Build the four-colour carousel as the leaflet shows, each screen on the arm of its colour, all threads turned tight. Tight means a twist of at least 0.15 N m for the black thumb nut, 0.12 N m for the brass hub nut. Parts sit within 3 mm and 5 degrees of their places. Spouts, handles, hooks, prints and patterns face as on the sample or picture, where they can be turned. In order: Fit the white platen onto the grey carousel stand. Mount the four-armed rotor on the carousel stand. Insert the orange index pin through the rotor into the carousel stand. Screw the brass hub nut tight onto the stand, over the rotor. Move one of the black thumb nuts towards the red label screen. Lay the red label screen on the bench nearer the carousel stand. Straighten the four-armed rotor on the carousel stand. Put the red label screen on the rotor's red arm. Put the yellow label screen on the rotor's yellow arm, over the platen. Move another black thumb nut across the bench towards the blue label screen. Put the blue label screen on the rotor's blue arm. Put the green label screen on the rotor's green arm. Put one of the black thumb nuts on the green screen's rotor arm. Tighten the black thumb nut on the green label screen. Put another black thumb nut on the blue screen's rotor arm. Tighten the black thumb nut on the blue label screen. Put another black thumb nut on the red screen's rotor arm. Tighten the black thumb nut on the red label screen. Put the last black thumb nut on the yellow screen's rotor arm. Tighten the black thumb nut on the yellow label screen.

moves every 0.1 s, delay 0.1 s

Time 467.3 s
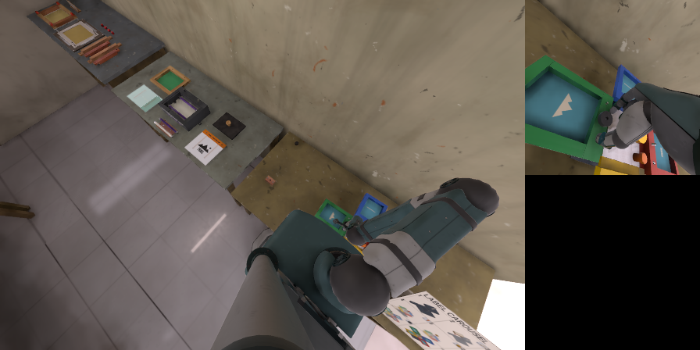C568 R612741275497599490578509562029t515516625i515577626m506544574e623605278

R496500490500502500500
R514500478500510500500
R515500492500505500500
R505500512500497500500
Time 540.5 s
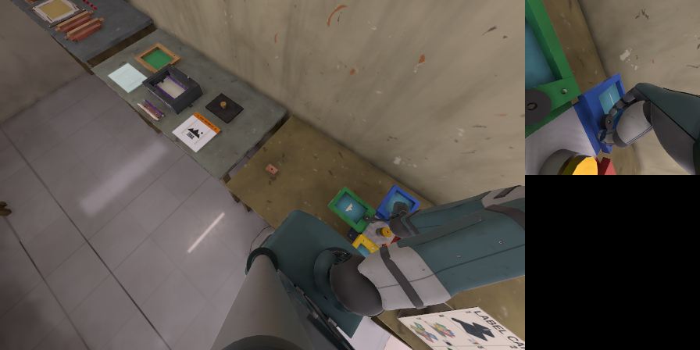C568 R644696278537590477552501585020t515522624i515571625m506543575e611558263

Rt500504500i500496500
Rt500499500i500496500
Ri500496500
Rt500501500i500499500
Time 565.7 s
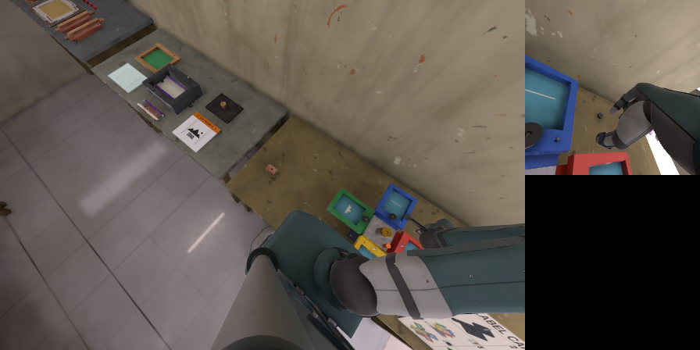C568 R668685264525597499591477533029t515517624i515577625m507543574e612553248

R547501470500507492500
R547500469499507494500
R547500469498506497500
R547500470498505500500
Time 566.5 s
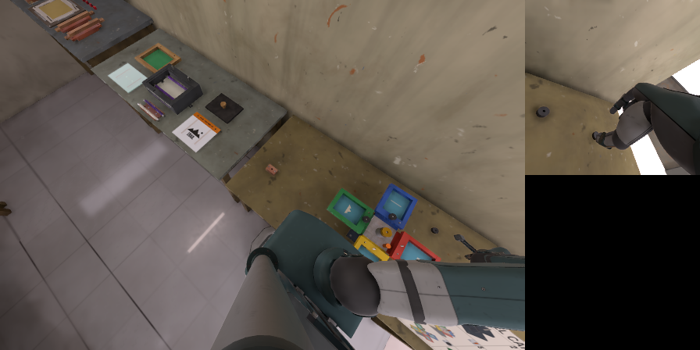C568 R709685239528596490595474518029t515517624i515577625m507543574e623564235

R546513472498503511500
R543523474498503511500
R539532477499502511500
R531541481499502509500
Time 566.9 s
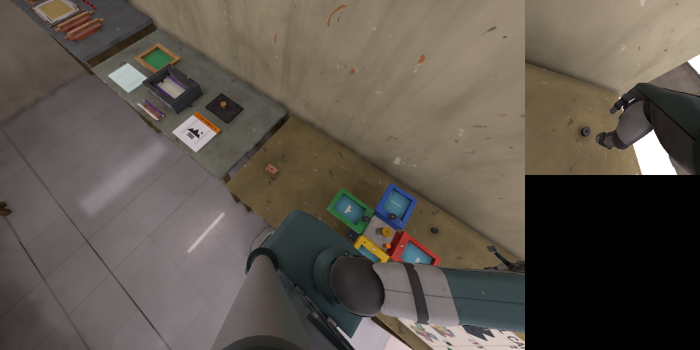C568 R728692228511599487599491514029t515517624i515577625m507543574e630577229

R524545486500501507500
R514546491500501504500
R506542496
R502532499
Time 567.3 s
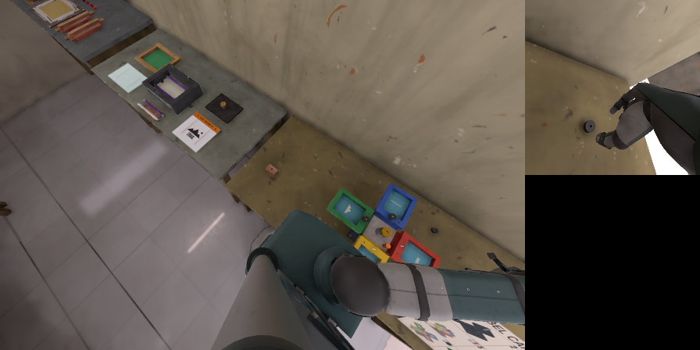C568 R736711223501599487599501512029t515517624i515577625m507543574e636603226

R500521500
R500510500
hold
hold
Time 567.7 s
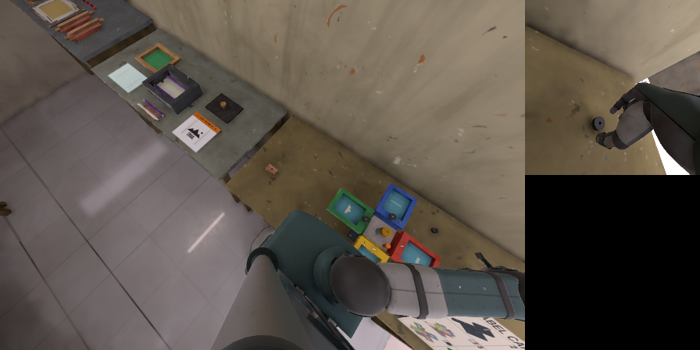C568 R736719222502599487599500512029t515517624i515577625m507543574e637613226

hold
hold
R504506499t500502500i500499500
R507513498500500501500t500506500i500495500
R505516498t500503500i500496500
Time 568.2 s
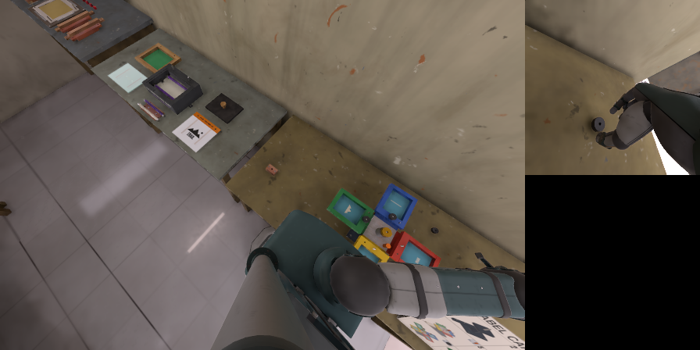C568 R738720222502599487599500512028t515517624i515576625m507543574e637615226

R502514499t500506499i501494499
R500512500t499500500i500499500
R500511500t500499500i500501500
R500507500
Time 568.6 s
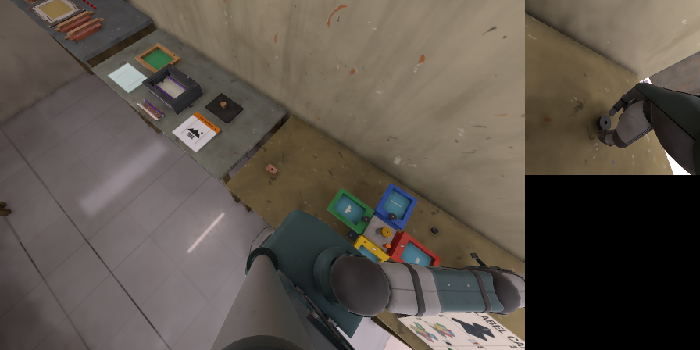C568 R738726222501599487599501512021t515522624i515572625m507543574e636625226

Rt500499500
hold
Rt500505500i500496500
hold
Ri500496500
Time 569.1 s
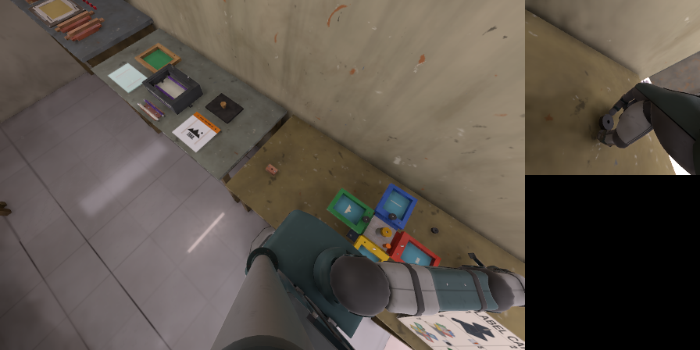C568 R738727222501599487599501512020t515522624i515572625m507543574e635627226

Rt500504500i500496500
Rt500504500i500496500
Ri500496500
Rt500504500i500495500
Rt500502499i500497499
Rt500508498i501492498m500500498
Rt501514496i502486496m500500497
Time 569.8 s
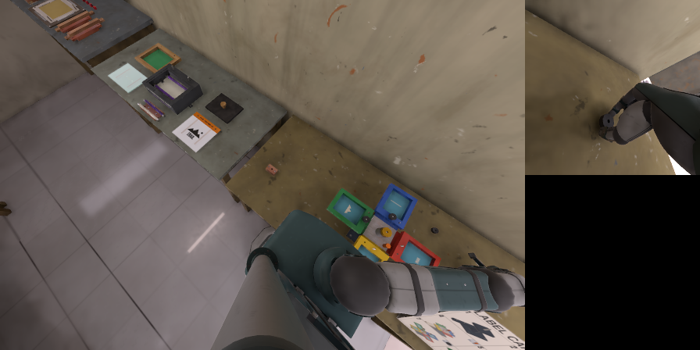C568 R738727222501599487599501512013t515527625i515566626m507543574e635627226

Rt501515496i502486496m500500497
Rt501516496i502485496m500500497
Rm500500497
Rm500500497
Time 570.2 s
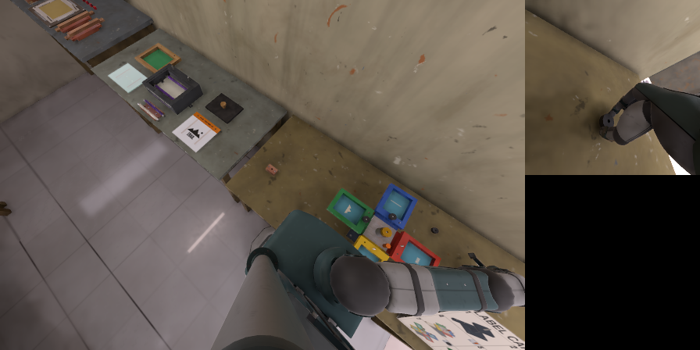C568 R738727222501599487599501512011t515529624i515565625m507544570e635627226

Rm500500497
R500499500e499500500
R500494500m500500497e499495500
R500486500e500487500
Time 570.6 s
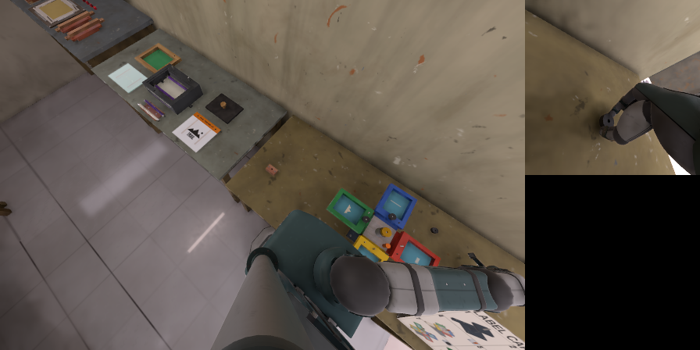C568 R738728222501599487599501512011t515529624i515565625m507544567e635628226

R500479500m500500497e501478500
R500475500e502473500
R499479501e501477500
R500480500m500501499e499480501
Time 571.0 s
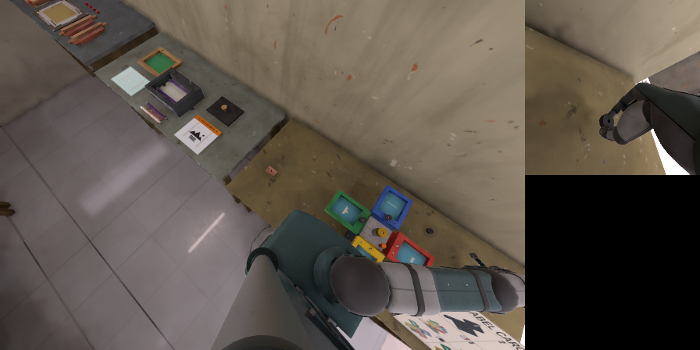C568 R738726222501599487599501512011t515529624i515565625m507544564e635627226

R500480500e500480500
R500481500e500481500
R500481500e500481500
R500482500e500482500
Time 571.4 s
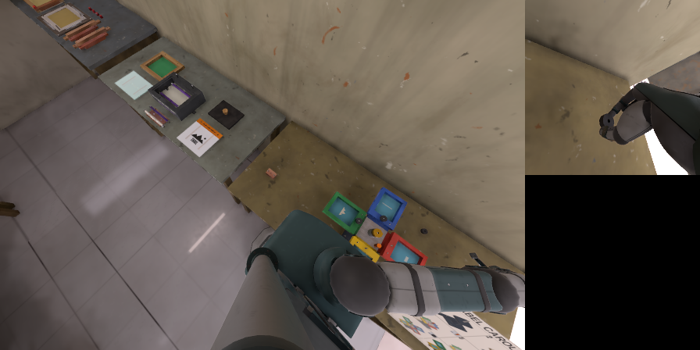C568 R738726222501599487599501512011t515529624i515565625m507545563e635626226

R500484500e499484501
R500483500e500483500
R500483500e500483500
R500484500e499485500
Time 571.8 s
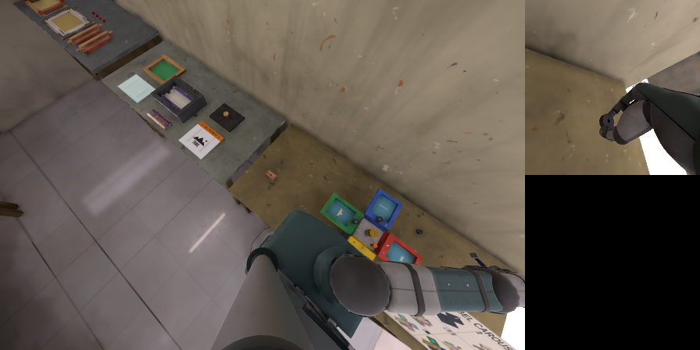C568 R738726222501599487599501512011t515529624i515565625m507545563e635626226

R499484500e499485500
R500486500e498488500
R500492500e499494500
Re499499500
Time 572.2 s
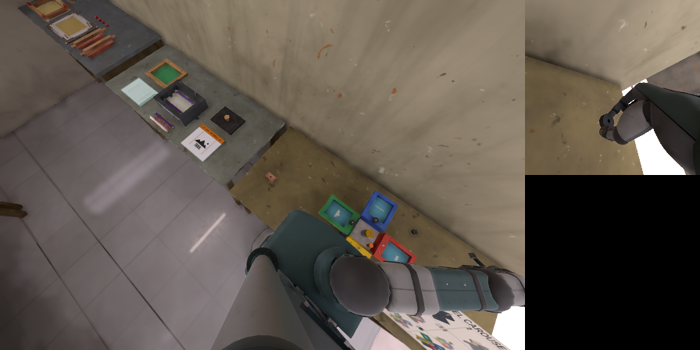C568 R738728222501599487599501512011t515529624i515565625m507545563e635628226

hold
hold
R499498500
R492494503
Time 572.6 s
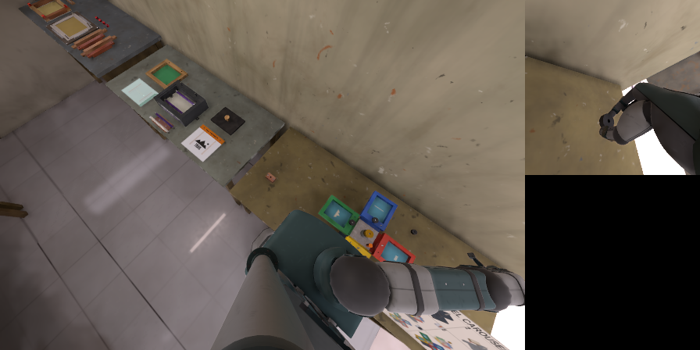C568 R738728222501599487599501512011t515529624i515565625m507545563e635628226

R483489505
R473483508500499500500
R465479510
R458478512500498500500
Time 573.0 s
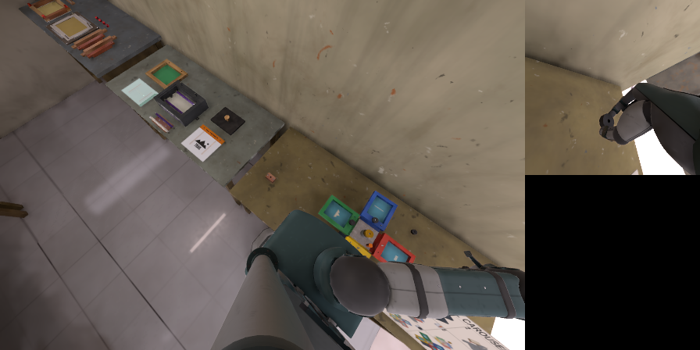C568 R730723224502599487599500513011t515529624i515565625m507545563e637613227

R454479514
R452484515500498501500
R451488515500497501500
R450493515500497501500
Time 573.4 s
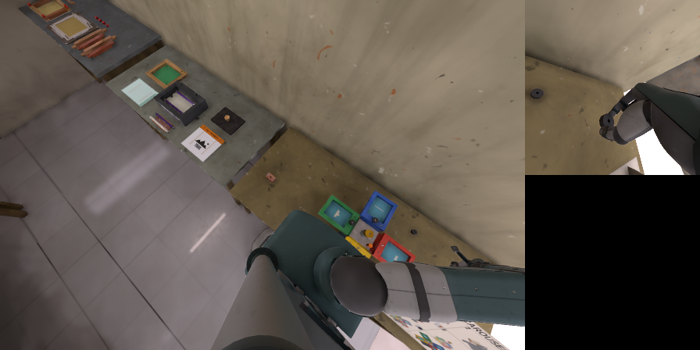C568 R710715230503599487599499515011t515529624i515565625m507545563e634590229

R450497515500497501500
R450500516500497501500
R451501516500497501500
R450502515500497501500
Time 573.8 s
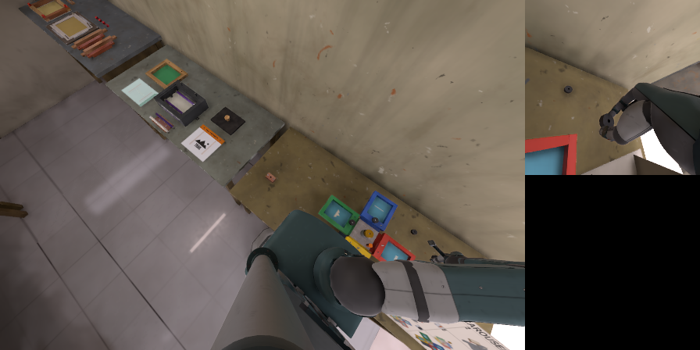C568 R689713236503599487598499520011t515529624i515565625m507545563e630578233

R450504515500496501500
R450506515500496500500
R451508516500496500500
R452510516500496501500
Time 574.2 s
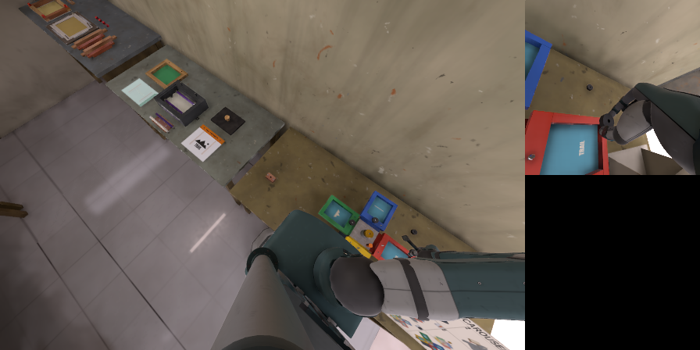C568 R667715242504599487597499525011t515529624i515565625m507545563e629575237

R454510514500495501500
R461509512500496500500
R470509510500496500500
R483511506
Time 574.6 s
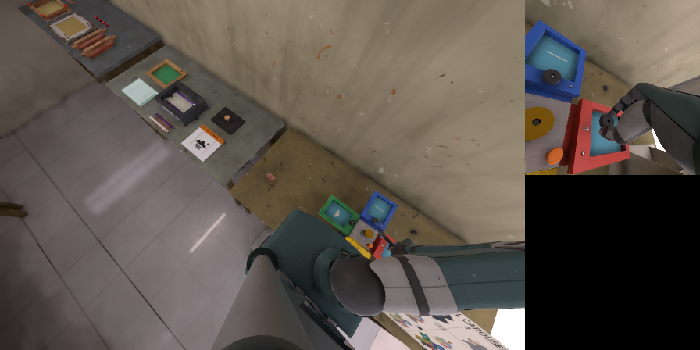C568 R649719248505599487595499532011t515529624i515565625m507545563e630578242

R493512503
hold
R500502501
hold
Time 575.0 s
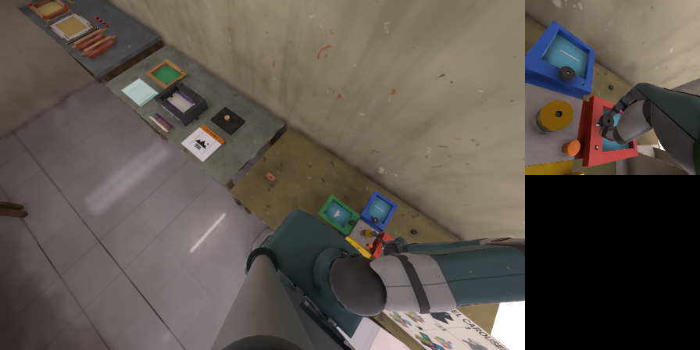C568 R646723249505599488594500533011t515529624i515565625m507545563e631583244

hold
R500500500
hold
R500501500
R500504500
R500505499
